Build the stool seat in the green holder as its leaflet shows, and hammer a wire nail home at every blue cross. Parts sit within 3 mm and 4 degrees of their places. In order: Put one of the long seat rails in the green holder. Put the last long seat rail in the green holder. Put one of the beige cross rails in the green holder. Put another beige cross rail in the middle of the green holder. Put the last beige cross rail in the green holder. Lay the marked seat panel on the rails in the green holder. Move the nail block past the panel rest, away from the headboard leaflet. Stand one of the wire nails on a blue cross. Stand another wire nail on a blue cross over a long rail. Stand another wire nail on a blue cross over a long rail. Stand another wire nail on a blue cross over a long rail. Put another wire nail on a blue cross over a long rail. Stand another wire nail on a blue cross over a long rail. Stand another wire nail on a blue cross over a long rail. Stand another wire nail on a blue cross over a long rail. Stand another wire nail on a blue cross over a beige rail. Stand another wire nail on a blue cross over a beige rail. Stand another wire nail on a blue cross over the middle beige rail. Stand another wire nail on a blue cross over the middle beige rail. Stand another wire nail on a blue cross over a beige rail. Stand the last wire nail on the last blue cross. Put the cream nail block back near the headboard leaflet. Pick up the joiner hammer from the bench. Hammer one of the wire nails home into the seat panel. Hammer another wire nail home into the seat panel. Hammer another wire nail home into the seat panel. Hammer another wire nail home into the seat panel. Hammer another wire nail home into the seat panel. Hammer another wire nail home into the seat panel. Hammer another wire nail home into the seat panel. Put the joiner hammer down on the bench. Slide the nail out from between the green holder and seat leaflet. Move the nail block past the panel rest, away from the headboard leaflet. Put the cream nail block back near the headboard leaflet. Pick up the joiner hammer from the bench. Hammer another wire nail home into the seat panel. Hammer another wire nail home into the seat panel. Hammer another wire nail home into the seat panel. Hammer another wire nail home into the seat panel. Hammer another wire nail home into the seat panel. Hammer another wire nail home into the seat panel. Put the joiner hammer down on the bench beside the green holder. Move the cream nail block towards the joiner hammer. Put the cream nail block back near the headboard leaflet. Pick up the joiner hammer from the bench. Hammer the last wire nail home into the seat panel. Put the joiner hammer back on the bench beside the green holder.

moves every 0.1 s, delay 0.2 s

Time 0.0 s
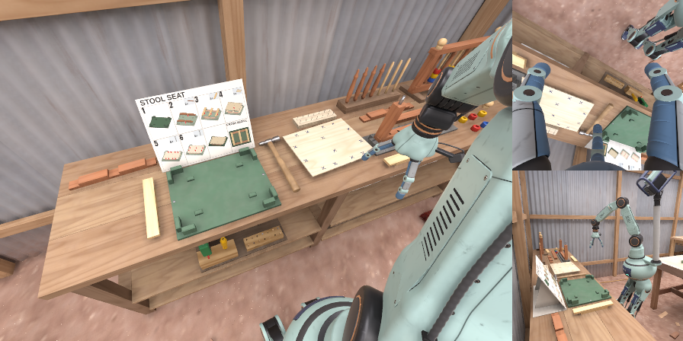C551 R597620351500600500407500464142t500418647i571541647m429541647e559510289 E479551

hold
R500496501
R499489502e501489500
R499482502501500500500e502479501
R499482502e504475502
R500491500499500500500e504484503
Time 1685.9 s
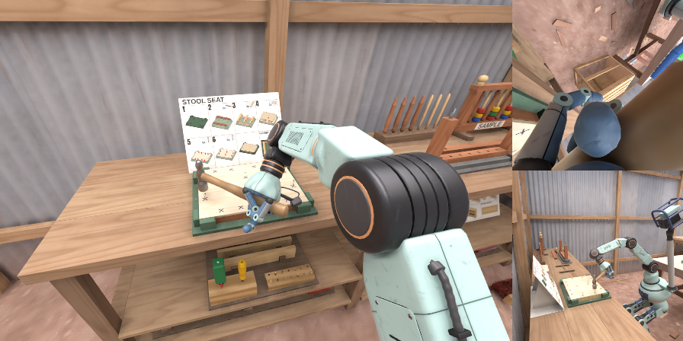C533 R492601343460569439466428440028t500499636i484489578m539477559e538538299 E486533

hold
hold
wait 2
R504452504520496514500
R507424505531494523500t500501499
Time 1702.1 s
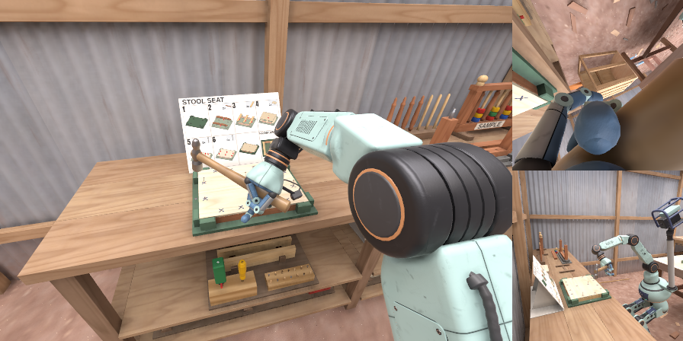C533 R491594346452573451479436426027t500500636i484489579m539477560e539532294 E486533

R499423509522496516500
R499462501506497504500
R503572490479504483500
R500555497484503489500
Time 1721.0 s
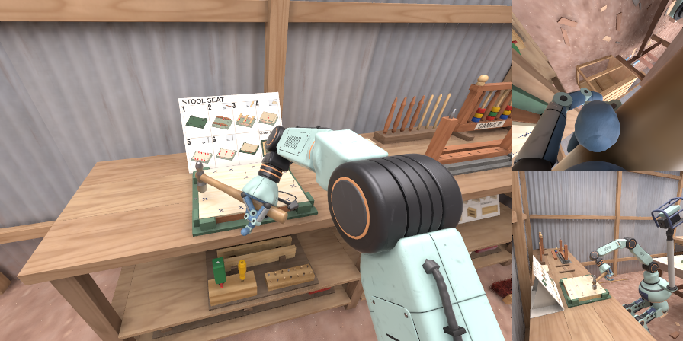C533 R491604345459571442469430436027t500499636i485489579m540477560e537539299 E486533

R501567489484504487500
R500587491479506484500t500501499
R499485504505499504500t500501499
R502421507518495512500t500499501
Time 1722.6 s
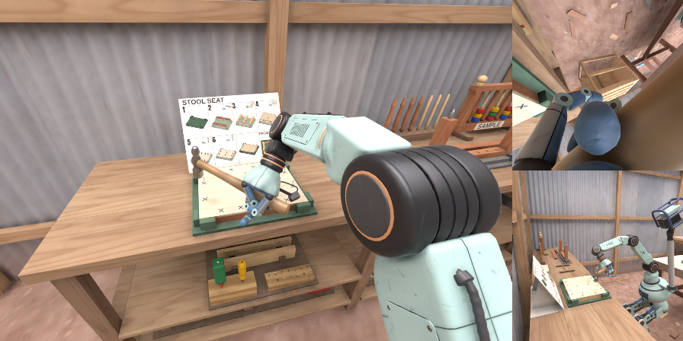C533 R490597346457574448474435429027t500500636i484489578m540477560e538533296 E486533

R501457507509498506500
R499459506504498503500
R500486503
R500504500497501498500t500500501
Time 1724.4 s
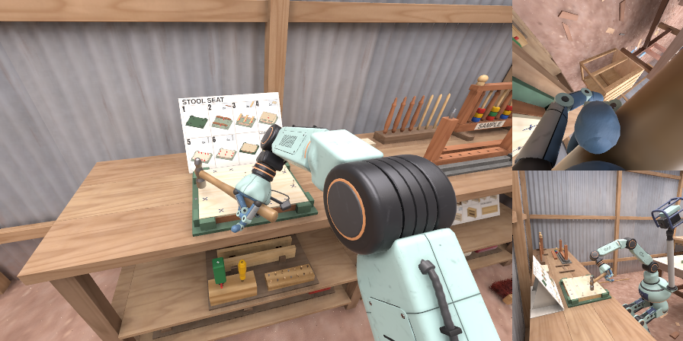C533 R483604347454570446460429442027t500500636i485489579m539477560e536539300 E486533

R468494510501517501500
R467494510501518501500
R469494509502517502500
R473494509502515502500
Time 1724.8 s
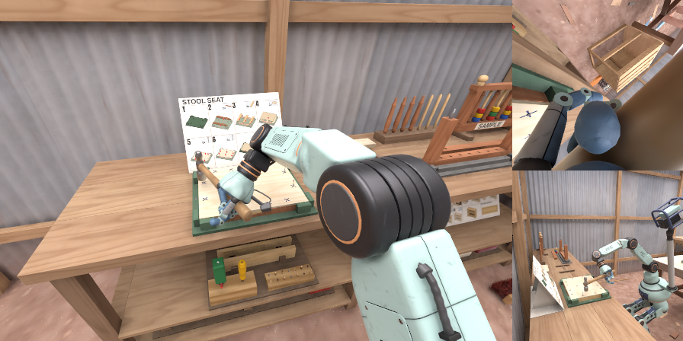C533 R468602351442569457446428456027t500500636i485489578m539477560e533538298 E486533

R479496507502512501500
R486498505503509501500t500500501
R493498502t500501500
R498498501
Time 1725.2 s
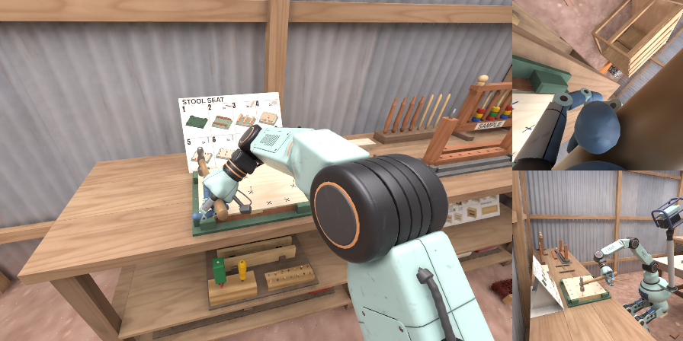C533 R457601355434568468439427469027t500500636i485489578m539477560e531537296 E486533

Rt500500499
R500499500503500499500t500500499
Ri529522442
Rt500501498
Rt500499501
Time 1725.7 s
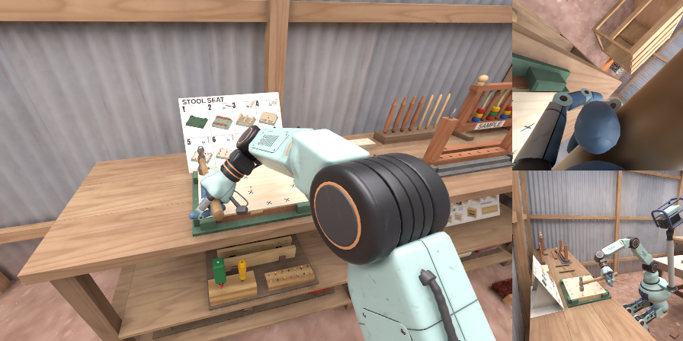C533 R456601355433568470439427470027t500500636i485489578m539477560e531537296 E486533

Rt500499501
hold
hold
R514451506523496499500
R522421508535493499500
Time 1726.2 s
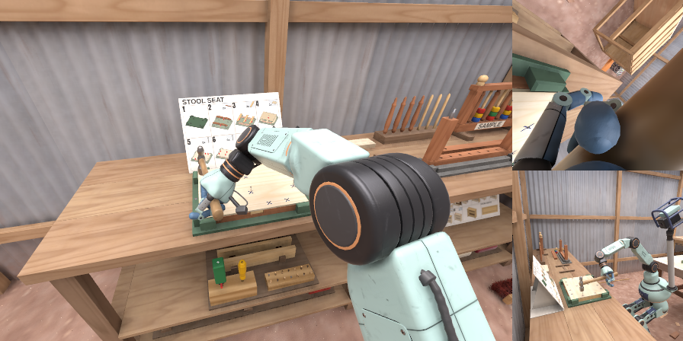C533 R456601355433568470438427470027t500499636i485489578m539477560e531536296 E486533

R505495497508499499500
R480591491474506499500
R490540501490502499500i529522442
R518424509527494500500
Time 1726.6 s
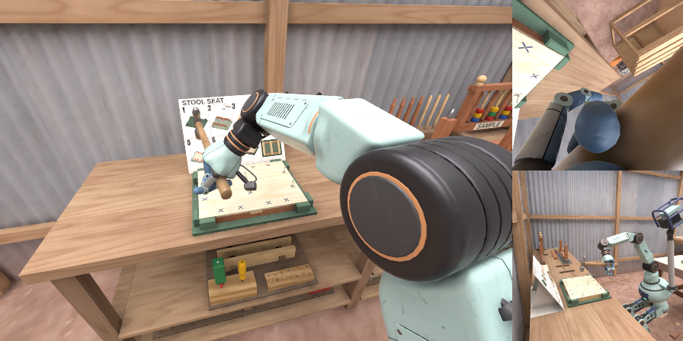C532 R460587357435574483440436452027t500499636i484490579m539477560e533529290 E486533

R512453499516498501500
R484570491479506500500
R485558499483503499500
R514441508521495500500t500500501
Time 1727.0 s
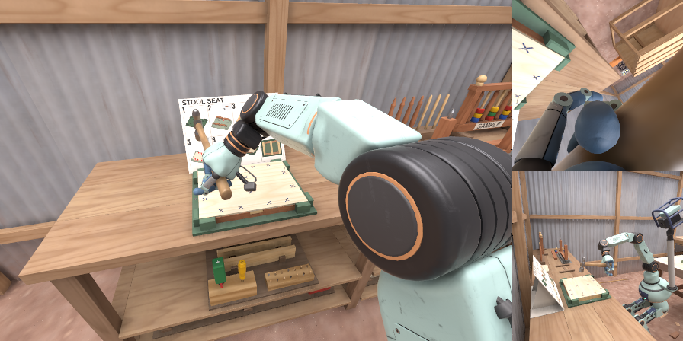C532 R460585358435574485440437451027t500500636i484490579m539477560e533529289 E486533

R516437501521496500500t500501500
R489552491485504499500
R481574497479505499500
R507467507513497500500t500500499
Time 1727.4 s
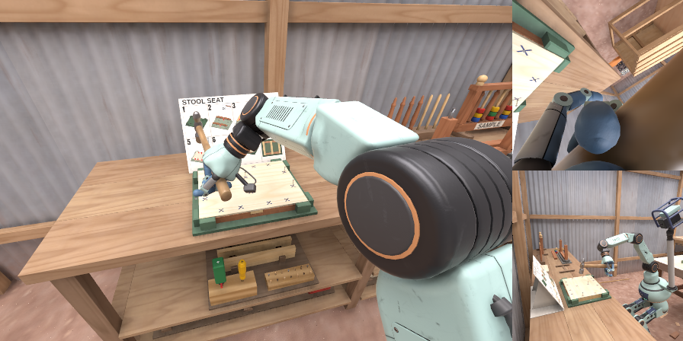C532 R460584358435574485440437450027t500500636i484490579m539477560e533528289 E486533

R519426503525495501500
R496527493493503500500t500501498
R480583495476506499500t500499501
R500493505505499499500
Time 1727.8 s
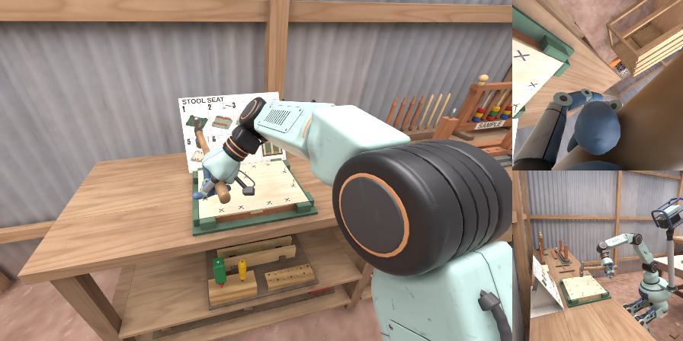C533 R461584358435574484440437450027t500500635i484490579m539477559e534528289 E486533

R519420506528494501500
R502500495502500500500i529523441
R481586492475506499500
R495519502496501499500
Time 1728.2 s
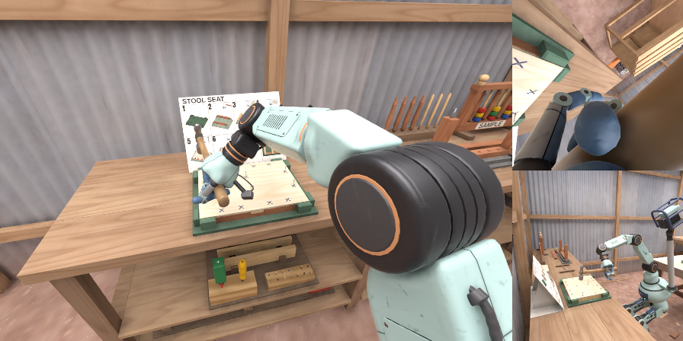C533 R460585358435574484440436451027t500499636i484490579m539477559e534529289 E486533

R519419508528494501500
R507477498508499500500
R481586491474506499500
R482571498479504499500
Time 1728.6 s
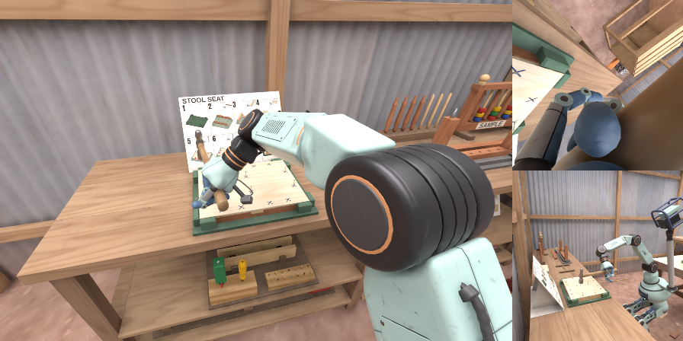C533 R460587357435574483440436452028t500499636i484489579m539477559e534529288 E486533

R502485504506498501500
R508471500
R501497501500500500500
R497513500497501499500
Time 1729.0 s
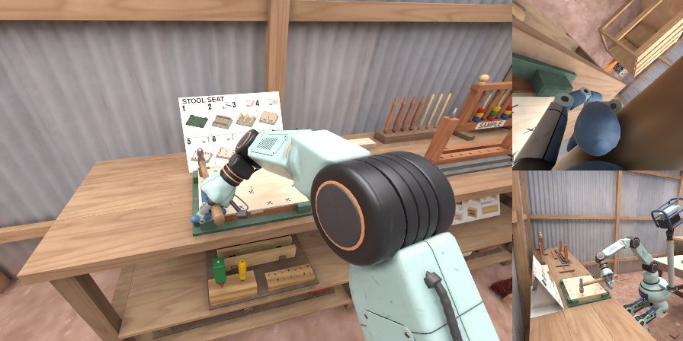C533 R457601356434571475439430463028t500499636i484489579m539477559e531535294 E486533

R498508499498501500500
R500502499500500500500
R500500500
hold
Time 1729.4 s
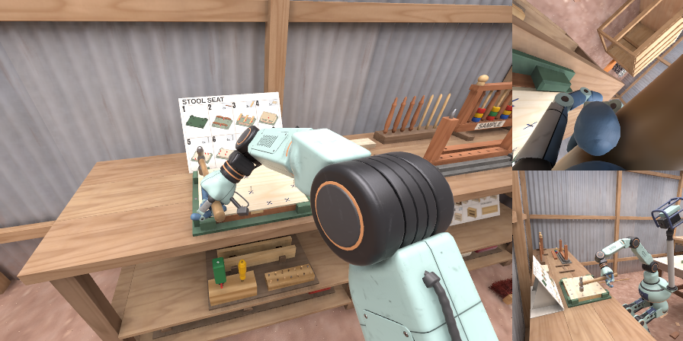C533 R457602356434570472438429467028t500499636i484489579m539477559e531536295 E486533

hold
hold
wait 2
R511444505517496499500
R518409507525494497500
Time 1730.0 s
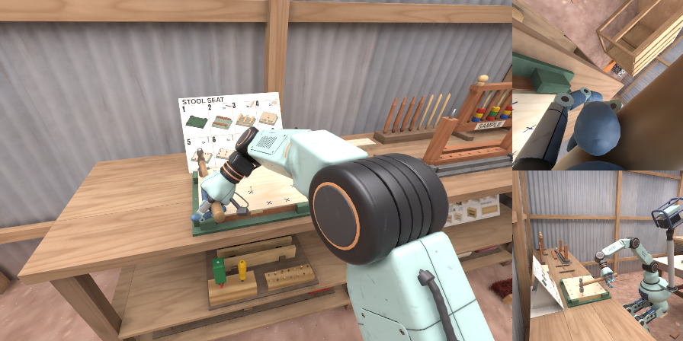C533 R456603355435570471438429467028t500499636i484489579m539477559e530537296 E486533

R502485499501500499500
R479586494472507501500
R490538501490502500500
R518423506527494499500
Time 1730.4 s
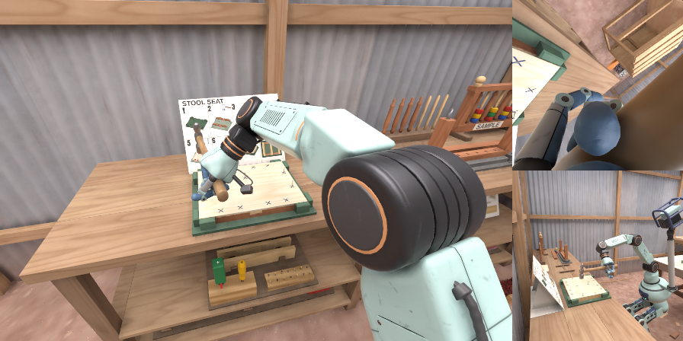C532 R458593357436572474437431463028t500499636i484489579m539477559e532532292 E486533

R512455498514497499500
R484571493478506500500
R485558501483503500500
R514438507521494500500
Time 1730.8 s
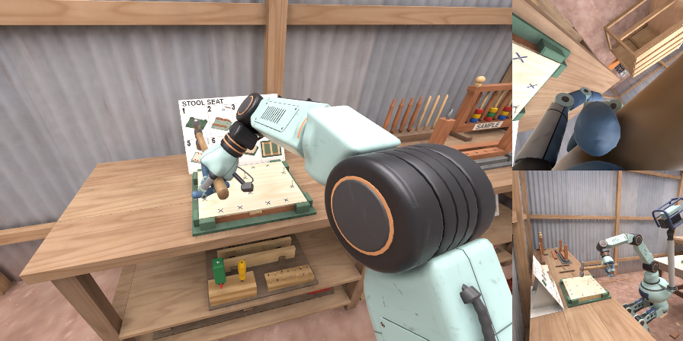C532 R458590357436573476437433460028t500500636i484489579m539477559e532531292 E486533

R516439499519496500500
R489553493484505500500
R482573499479505500500
R508463506514496499500
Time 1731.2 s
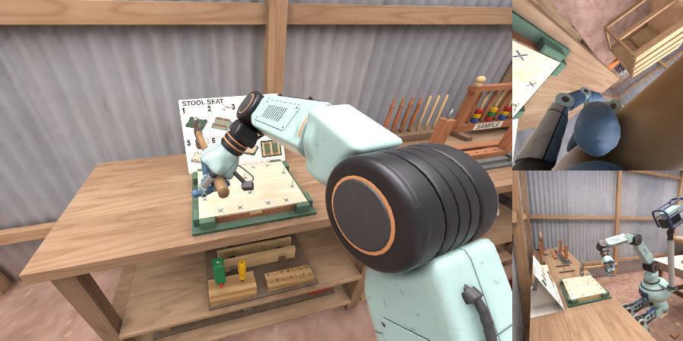C532 R460583358436574480439435455028t500500636i484489579m539477559e532531292 E486533

R519428500524495499500
R495528494493503500500
R480582497476506500500
R502491505505498499500
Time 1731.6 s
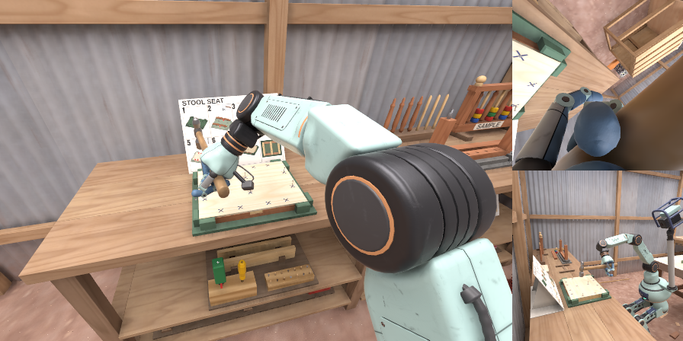C532 R459585358436574479438434457028t500499636i484489579m539477559e532531292 E486533

R520421503527494500500
R501501496501501501500i529524441
R480586495475507500500
R495520503496501499500
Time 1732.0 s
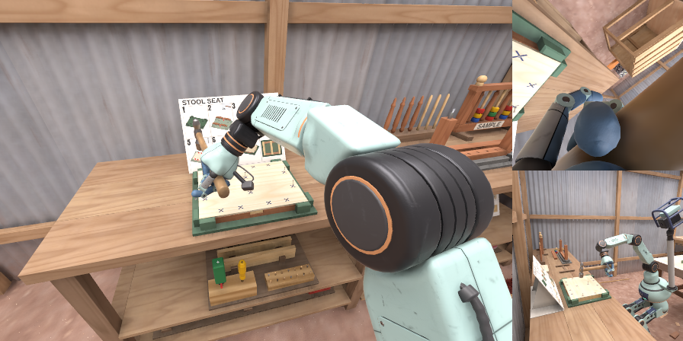C532 R459583358436574480439435455028t500499636i484489579m539477559e532531292 E486533

R520419506528493499500
R507479497507498500500
R481581493475507500500
R490539502489502499500
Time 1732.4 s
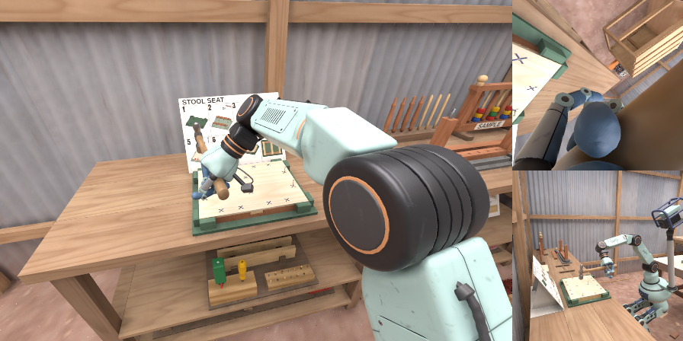C533 R460583358436574480439435454027t500500636i484489579m539477559e532532292 E486533

R518425507526493499500
R511459498511497500500
R484572492476506500500m443528459
R480580499
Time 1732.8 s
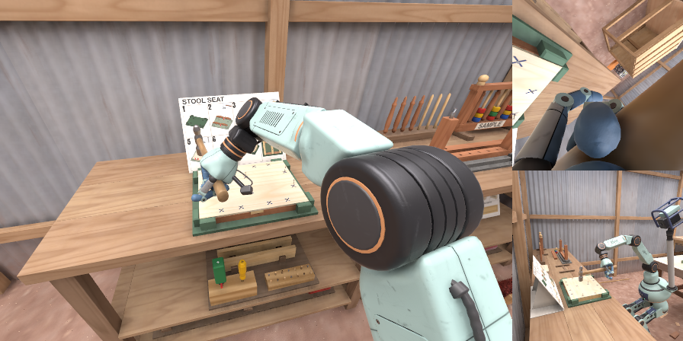C533 R460583358436574480439435454028t500499636i484489579m539477559e532532292 E486533

R501491504504499500500
R510465499509496499500
R503487500503500500500
R497511501497501500500
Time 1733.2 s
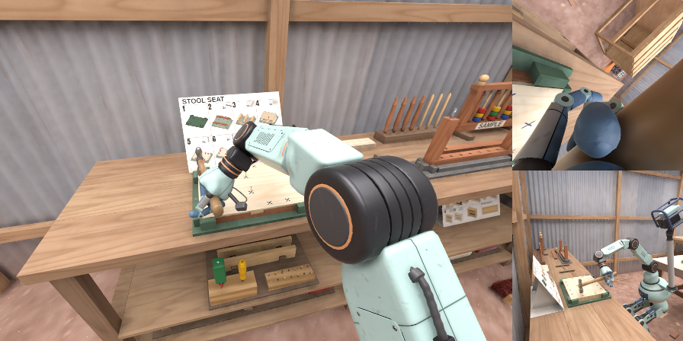C533 R456597357436571471438430466028t500499636i484489579m539477559e530538297 E486533

R498511500497501500500
R500504499
hold
Ri529523442
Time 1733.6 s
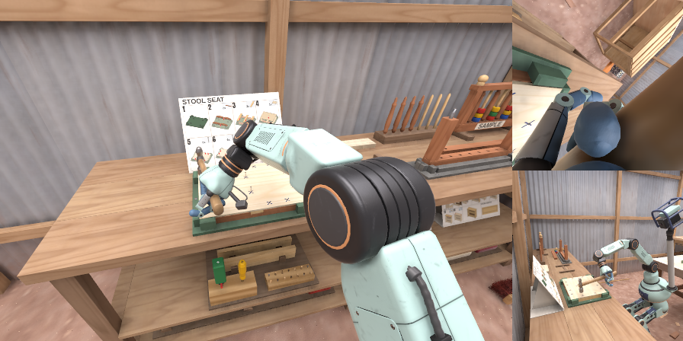C533 R456600356436570468437428470028t500499636i484489579m539477559e529539298 E486533

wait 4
R529461505520485503500
R552441508531473505500
R531511499505485501500
R495595491474502494500
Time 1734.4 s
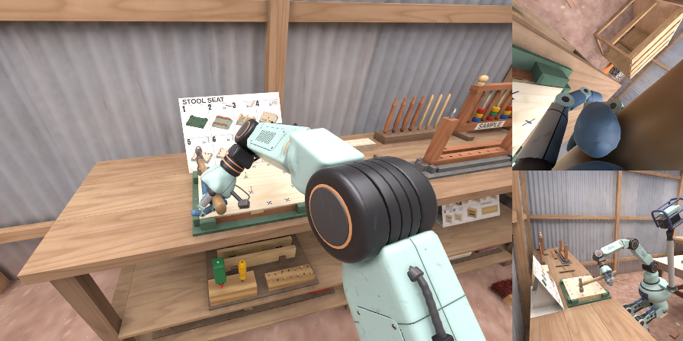C533 R461595357437571468441430459028t500499636i484489579m539477559e532537296 E486533

R493538499490501497500
R514421508527493505500
R508459500510496501500i529523441
R488572492476506494500
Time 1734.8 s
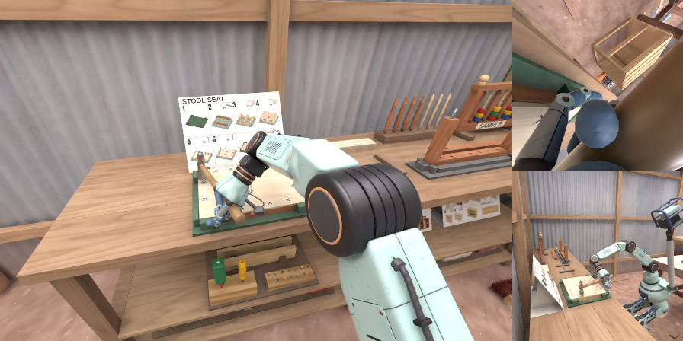C533 R467605356441571461446429454028t500499636i484489579m539477559e533541299 E486533

R489557499482504496500
R510435508521494505500
R511441500515494502500
R492552492482505495500
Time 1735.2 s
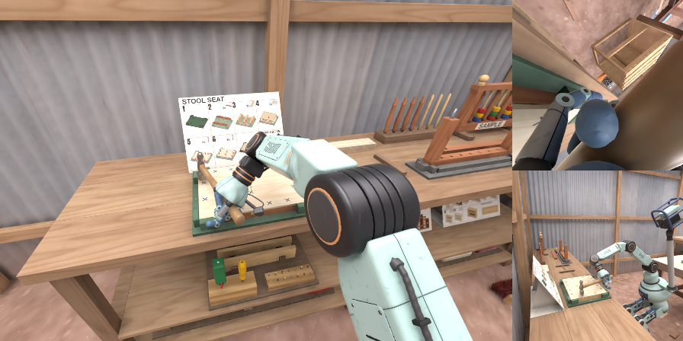C533 R467607356441570461446429455027t500499636i484489579m539477559e532541300 E486533

R487570497478506495500
R506460506513496503500
R514431502520493503500
R497526495490502498500
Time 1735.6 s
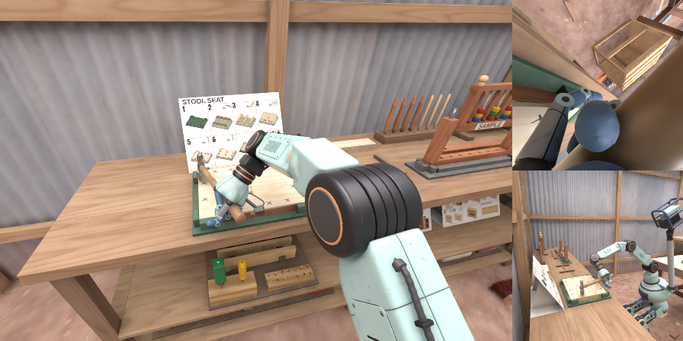C533 R467607356441570460445429456027t500499636i484489579m539477560e532542300 E486533

R487579495475507495500
R501490504504499501500
R515422503524493504500
R500502496497500499500
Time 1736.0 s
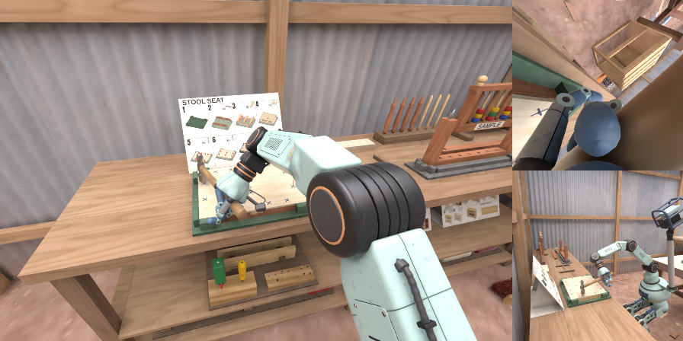C533 R466608356441569458445428457027t500499636i484490578m539477560e532544302 E486533

R486582493474507494500
R497513503497500499500
R515418506526493505500
R504480498503498500500
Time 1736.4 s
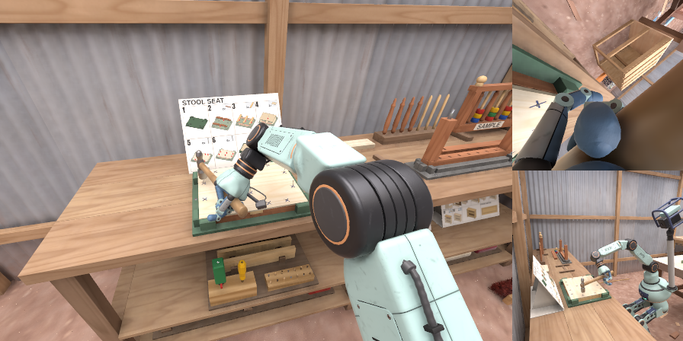C533 R467603357442571460446430453027t500500636i484489579m539477559e531544303 E486533

R487580492473507494500
R493536501489502497500
R513422509525493505500
R507459499509496501500
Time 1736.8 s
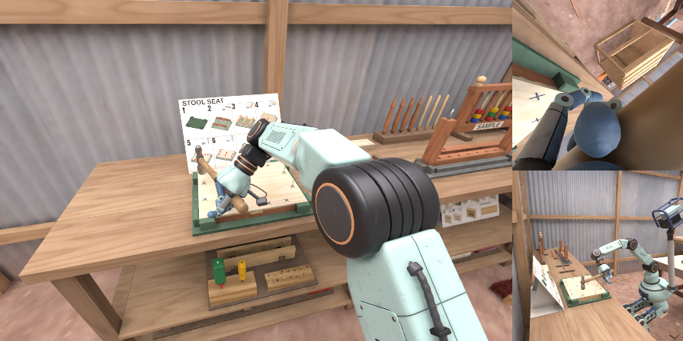C533 R466608356442570458445428458027t500499636i484489578m539477560e531544303 E486533

R489572491476506495500
R490555498483504496500
R510436508520494504500
R511443501514495502500
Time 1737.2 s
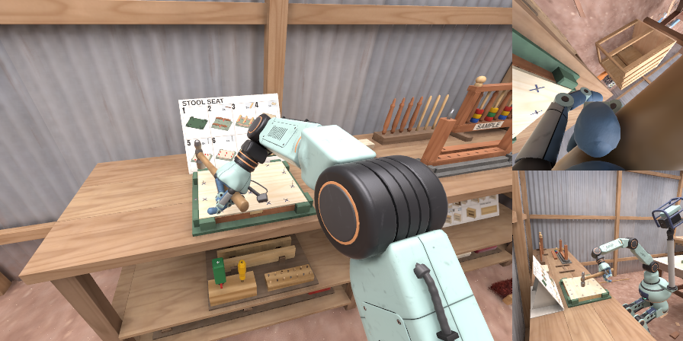C533 R467606356442570459445429456027t500500636i484489579m539477559e531543302 E486533

R492553493482505496500
R487570496478505496500
R506460506513495503500
R514431502519494503500i529523442
